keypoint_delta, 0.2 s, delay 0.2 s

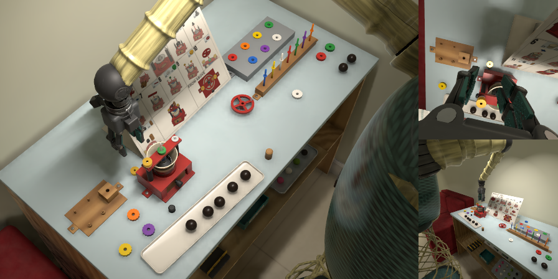R -216 1080 736, 0 100 -1, 69 0 73, 49. Base. Camera 2062, 0 83 56, 100 0 0

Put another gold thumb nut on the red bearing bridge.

R492511507514500485484500517 B500500500
